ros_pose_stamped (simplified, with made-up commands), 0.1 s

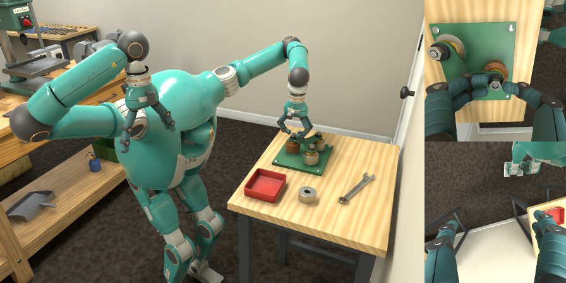R 280 -300 1161, 0 0 -100, 0 100 0, 126, tips 0 -75 146, 12 74 147, -12 74 147. L 379 286 937, -1 0 -100, -98 -18 1, 21, tips 0 20 129, 12 -18 131, -12 -19 131. Base. Camera 957 -748 1591, -61 62 -50, 73 68 -5
right_pose: {position: {x: 0.2804, y: -0.2996, z: 1.1610}, orientation: {x: 0.000, y: 1.000, z: 0.001, w: 0.001}}
right_gripper: {position: 0.1261}
right_thumb: {thumb_x: 0.0000, thumb_y: -0.0749, thumb_z: 0.1456}
right_index: {index_x: 0.0115, index_y: 0.0736, index_z: 0.1467}
right_middle: {middle_x: -0.0115, middle_y: 0.0736, middle_z: 0.1467}
left_pose: {position: {x: 0.3788, y: 0.2855, z: 0.9368}, orientation: {x: 0.769, y: -0.639, z: -0.006, w: 0.003}}
left_gripper: {position: 0.0211}
left_thumb: {thumb_x: 0.0000, thumb_y: 0.0197, thumb_z: 0.1291}
left_index: {index_x: 0.0115, index_y: -0.0185, index_z: 0.1307}
left_middle: {middle_x: -0.0115, middle_y: -0.0186, middle_z: 0.1306}
base: {forward: 0.0000, left: 0.0000, turn_left: 0.000}

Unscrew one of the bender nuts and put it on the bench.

right_pose: {position: {x: 0.2804, y: -0.2995, z: 1.1610}, orientation: {x: 0.000, y: 1.000, z: 0.001, w: 0.001}}
left_pose: {position: {x: 0.3782, y: 0.2864, z: 0.9368}, orientation: {x: 0.581, y: -0.814, z: -0.008, w: 0.005}}
left_gripper: {position: 0.0214}
left_thumb: {thumb_x: 0.0000, thumb_y: 0.0196, thumb_z: 0.1291}
left_index: {index_x: 0.0115, index_y: -0.0186, index_z: 0.1306}
left_middle: {middle_x: -0.0115, middle_y: -0.0193, middle_z: 0.1305}
